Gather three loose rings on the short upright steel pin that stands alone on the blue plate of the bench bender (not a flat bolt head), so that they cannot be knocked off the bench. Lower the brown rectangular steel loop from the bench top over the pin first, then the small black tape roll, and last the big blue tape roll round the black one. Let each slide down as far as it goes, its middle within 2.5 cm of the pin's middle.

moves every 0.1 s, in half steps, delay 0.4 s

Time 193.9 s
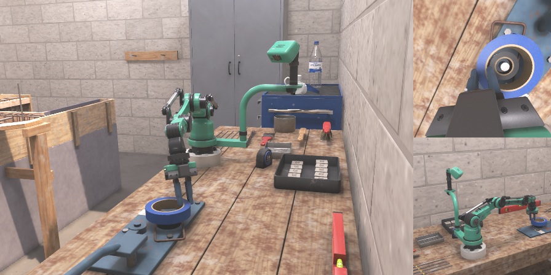C513 R484597480513594468408500461015

hold
hold
hold
hold
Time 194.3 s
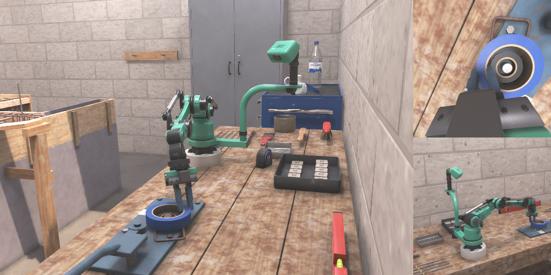C513 R484600480513594468408499461016

R500488500
R502472501500500500540
R502450504500500500540
R500432510500500500526
R501426523
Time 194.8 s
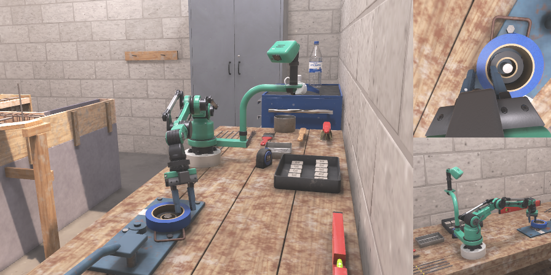C513 R484601480513594468408500461028

R503430534
R504448532
R501468523
R501486513
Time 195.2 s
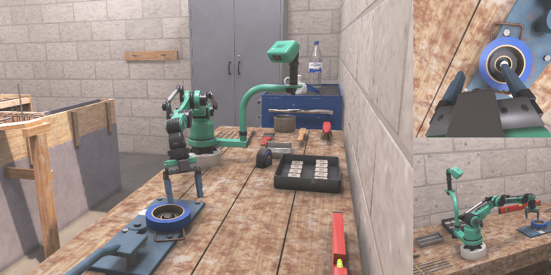C513 R484591481513594468408500461068

hold
R500500500
hold
hold
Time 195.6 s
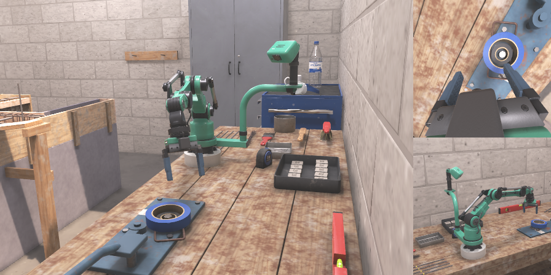C513 R485580486513594468408500461076

hold
hold
hold
hold
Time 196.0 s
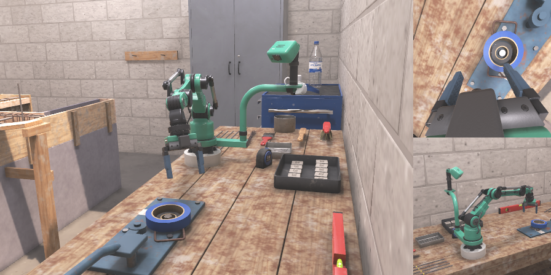C513 R485579487513594468408500461076

hold
hold
hold
hold
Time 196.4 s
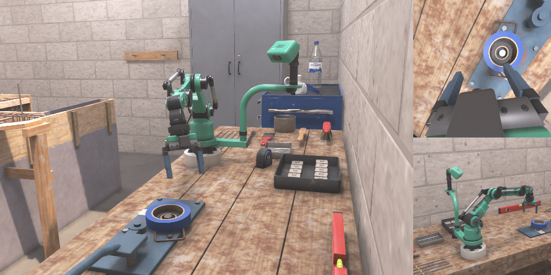C513 R485579487513594468408500461076

done
